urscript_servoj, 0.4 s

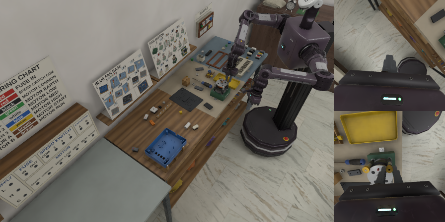R joints 105 5 -117 78 -68 19 -62, 522 -1 152, 1 0 -100, -71 71 -1, 19. L joints 122 65 -120 101 -79 3 120, 512 375 237, 20 6 -98, -7 -99 -8, 0. Torso joints 758. Base. Camera 1092 1354 1440, -3 -65 -76, -99 12 -6
servoj([1.8301, 0.0847, -2.0371, 1.3584, -1.1854, 0.3330, -1.0764]) # right
rq_move(210) # right
servoj([2.1280, 1.1276, -2.0909, 1.7642, -1.3866, 0.0545, 2.0879]) # left
rq_move(255) # left
set_torso([0.758])
set_base([0.000, 0.000, 0.0000])

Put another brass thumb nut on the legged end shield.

servoj([1.8205, 0.0842, -2.0407, 1.3566, -1.1791, 0.3253, -1.0763]) # right
rq_move(255) # right
set_base([0.000, 0.000, 0.0001])
